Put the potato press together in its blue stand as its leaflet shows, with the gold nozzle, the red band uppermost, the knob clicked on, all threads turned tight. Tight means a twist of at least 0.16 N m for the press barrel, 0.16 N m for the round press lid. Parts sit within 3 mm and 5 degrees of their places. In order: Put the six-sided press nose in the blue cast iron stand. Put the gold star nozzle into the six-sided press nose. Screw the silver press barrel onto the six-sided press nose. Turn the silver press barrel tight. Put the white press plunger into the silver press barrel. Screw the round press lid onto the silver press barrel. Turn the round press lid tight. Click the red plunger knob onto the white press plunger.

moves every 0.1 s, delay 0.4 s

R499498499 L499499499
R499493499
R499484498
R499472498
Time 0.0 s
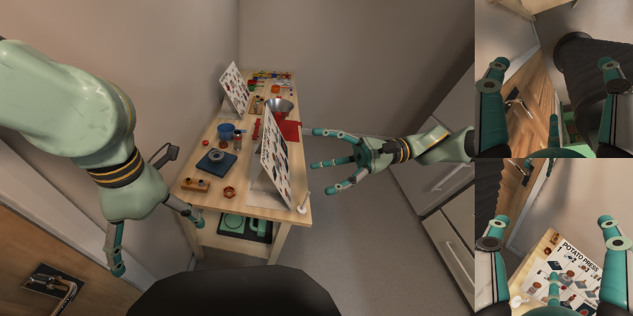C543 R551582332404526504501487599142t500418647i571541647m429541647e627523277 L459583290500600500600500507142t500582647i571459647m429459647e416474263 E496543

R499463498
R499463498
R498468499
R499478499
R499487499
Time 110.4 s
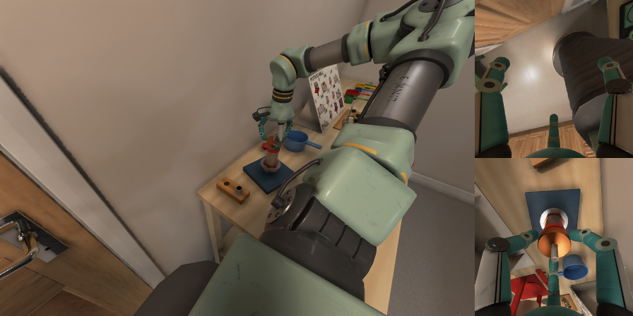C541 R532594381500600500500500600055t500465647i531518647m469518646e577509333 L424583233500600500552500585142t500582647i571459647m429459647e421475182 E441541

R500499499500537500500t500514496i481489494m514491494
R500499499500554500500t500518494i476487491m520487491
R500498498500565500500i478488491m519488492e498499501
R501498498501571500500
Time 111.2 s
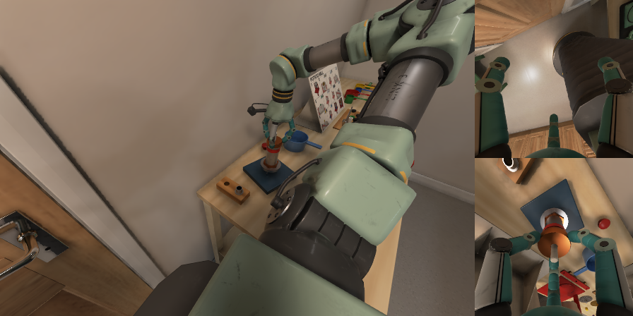C541 R531594381500600500551500586048t500468646i529517646m473516646e576508333 L424583233500600500552500585142t500582647i571459647m429459647e422475182 E441541

R500499499500575500500
R500499498500575500500
R501498498500575500500
R501498498500576500500
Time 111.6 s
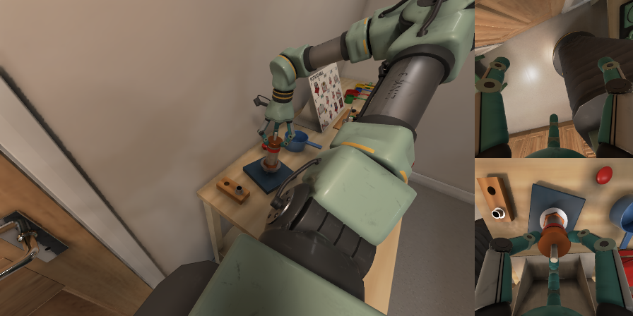C541 R532594381500600500598500521048t500468646i529517646m473516646e575506333 L424583233500600500552500585142t500582647i571459647m429459647e422475182 E441541

R501498498500576500500
R501499499500575500500e492493501
R500499499500575500500
R500499499500575500500
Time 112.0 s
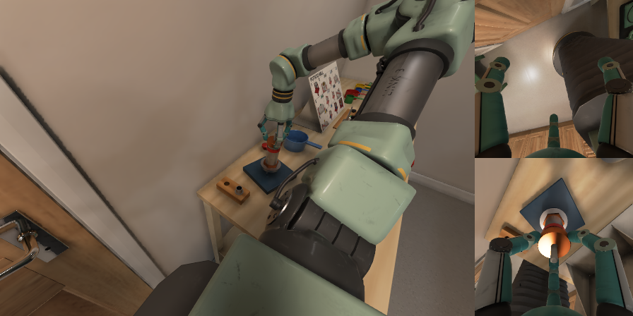C541 R531594381500600500581500441048t500468646i529517646m473516646e573504333 L424583233500600500552500585142t500582647i571459647m429459647e422475182 E441541

R500498498500576499500
R501498498500575500500
R501498498500575500500
R501499498500575500500
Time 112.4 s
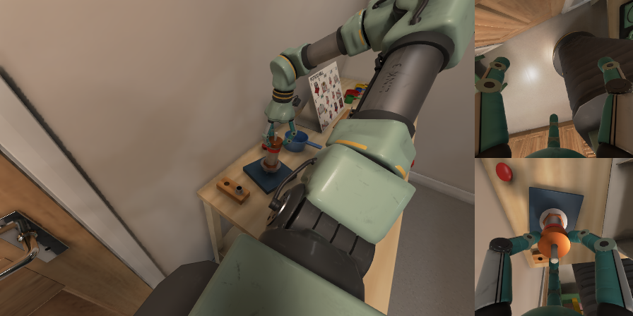C541 R532594381500600500510500400048t500468646i529517646m473516646e571502332 L424583233500600500552500585142t500582647i571459647m429459647e422475182 E441541

R500499498500576500500e482489500
R500499499500576500500
R500498499500575500500
R500498499500575500500
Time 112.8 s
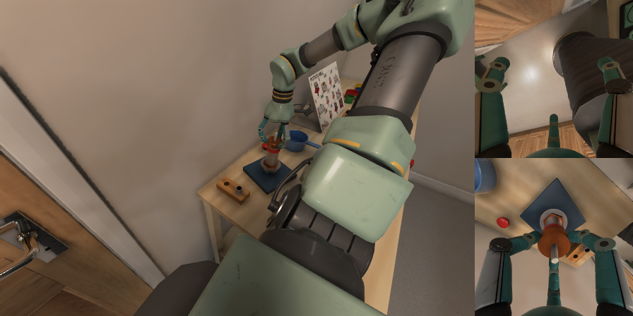C541 R532594381500600500432500426048t500468646i529517646m473516646e566498332 L424583233500600500552500585142t500582647i571459647m429459647e422475182 E441541

R500498499500573500500
R500499499501564500500
R501498498500550500500
R501498498500531500500e489495501
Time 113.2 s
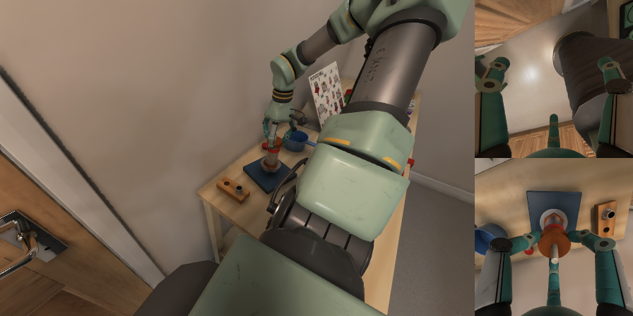C541 R532594381500600500400500502048t500468646i529517646m473516646e560493332 L424583233500600500552500585142t500582647i571459647m429459647e422475182 E441541

R501498498500516500500
hold
hold
hold
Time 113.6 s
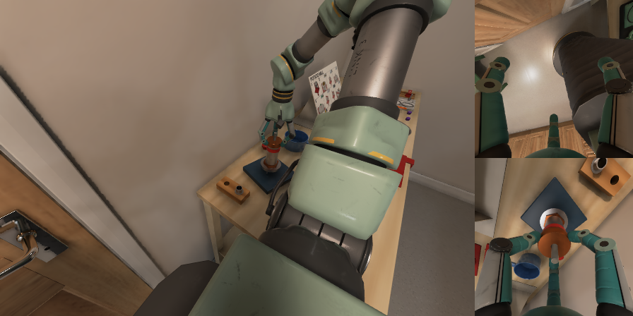C541 R532594381500600500428500569048t500468646i529517646m473516646e552489331 L424583233500600500552500585142t500582647i571459647m429459647e422475182 E441541

hold
Rt500509498i489493497m510494497
R500498498500499500500t500501500i500500501m501500500
R500498498500497500500t500499500i501501500m499501500
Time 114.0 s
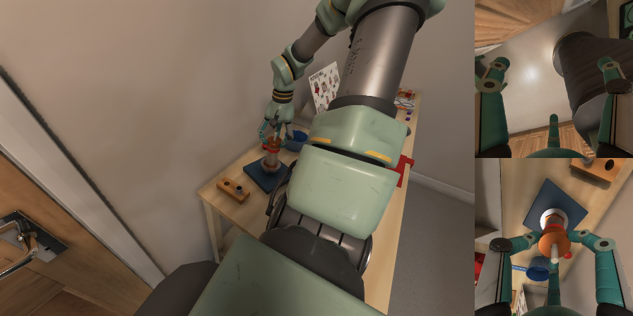C541 R532594381500600500438500579048t500468646i529517646m473516646e551488331 L425583233500600500552500585142t500582647i571459647m429459647e422475182 E441541

R500499499500493500500t500497500i502501500m498501500
R500499499500482500500t500496499i503501499m497501499
R500499499500468500500t500497500m498501500
R500498498500451500500t500498500m498501500
R501498498500437500500m499501500
R501498498500429500500t500499500m499501500
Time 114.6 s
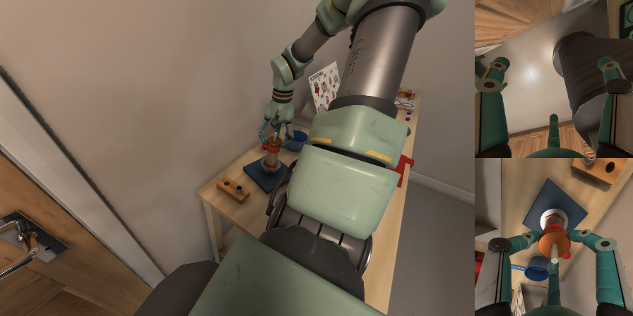C541 R532594381500600500435500576054t500465647i531518647m470517646e551488331 L425583233500600500552500585142t500582647i571459647m429459647e422475182 E441541

R501499499500425500500m499501500
R500499499500424500500
R500499499500423500500
R500498499500423500500
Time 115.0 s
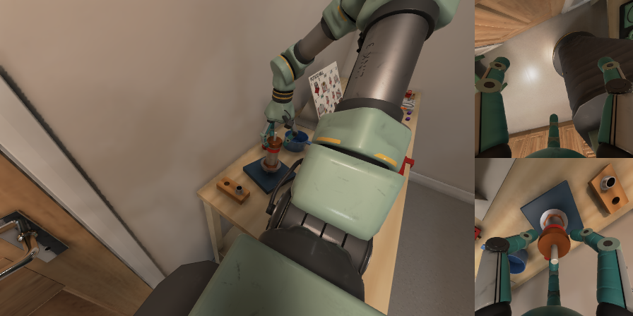C541 R532594381500600500405500531058t500463647i533519646m468518646e556491332 L425583233500600500552500585142t500582647i571459647m429459647e422475182 E441541

R500498499500423500500
R501498499500424500500
R501498499500424500500
R501498499500424500500
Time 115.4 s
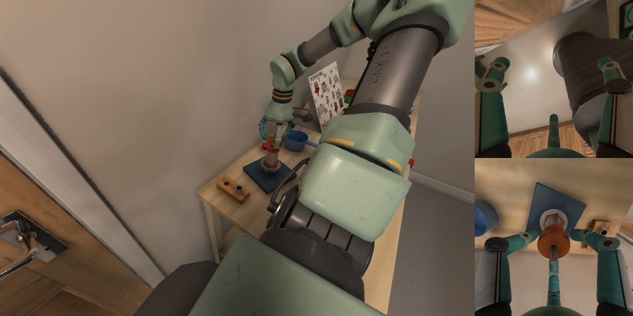C541 R531595381500600500414500449060t500462647i533519646m468519646e564496332 L424583233500600500552500585142t500582647i571459647m429459647e422475182 E441541

R500498498500423500500
R500499498500423500500
R500498498500423500500
R500499499500423500500
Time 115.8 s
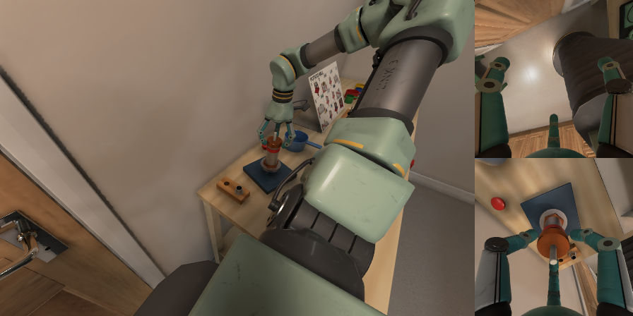C541 R532594381500600500482500402060t500462647i533519646m468519646e569500332 L424583233500600500552500585142t500582647i571459647m429459647e422475182 E441541

R500498499500424500500
R500499499500424500500
R501498498500426500500
R500499498500435500500
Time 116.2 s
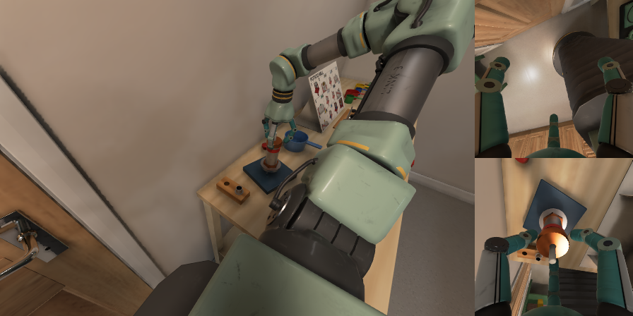C541 R532594381500600500563500422060t500462647i533519646m468519646e572503333 L424583233500600500552500585142t500582647i571459647m429459647e422475182 E441541

R501499498500448500500
R500499499500468500500
R500498499500484500500
hold
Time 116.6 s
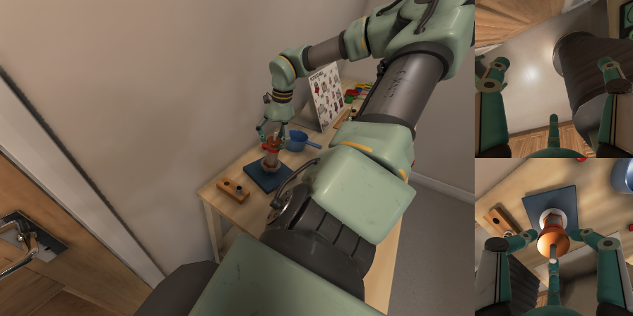C541 R531594381500600500600500495060t500462647i533519646m468519646e574506333 L424583233500600500552500585142t500582647i571459647m429459647e422475182 E441541

hold
hold
Rt500504500i497498500m503498500
Rt500505500i496498500
